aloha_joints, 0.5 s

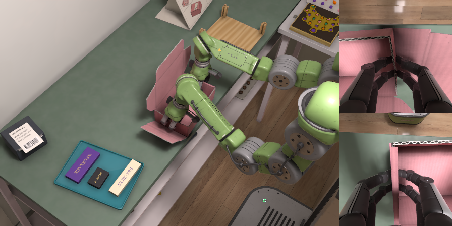R joints -10 13 46 40 138 121 54, 580 -111 30, 1 0 -100, -7 100 0, 4, tips 19 -10 143, 18 10 142, -18 10 142, -18 -10 143. L joints -11 6 28 79 134 124 56, 564 115 47, 22 1 -97, 1 100 1, 0, tips 19 5 146, 18 -8 146, -18 -6 145, -18 8 146. Torso joints 710. Base. Camera 58 916 1365, 33 -51 -80, -82 -57 3
[-0.195, 0.100, 0.484, 1.381, 2.332, 2.167, 0.979, 0.00, 0.019, 0.005, 0.146, 0.018, -0.008, 0.146, -0.018, -0.006, 0.145, -0.018, 0.008, 0.146, -0.175, 0.218, 0.800, 0.697, 2.410, 2.115, 0.947, 0.03, 0.019, -0.010, 0.143, 0.018, 0.010, 0.142, -0.018, 0.010, 0.142, -0.018, -0.010, 0.143, 0.710, 0.000, 0.000, 0.000]

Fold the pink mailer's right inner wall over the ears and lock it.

[-0.196, 0.097, 0.486, 1.385, 2.330, 2.170, 0.977, 0.00, 0.018, -0.006, 0.140, 0.018, 0.008, 0.138, -0.018, 0.007, 0.139, -0.018, -0.008, 0.138, -0.176, 0.209, 0.822, 0.698, 2.398, 2.141, 0.932, 0.09, 0.019, -0.015, 0.143, 0.018, 0.014, 0.142, -0.018, 0.014, 0.142, -0.018, -0.014, 0.143, 0.709, 0.000, 0.000, 0.000]
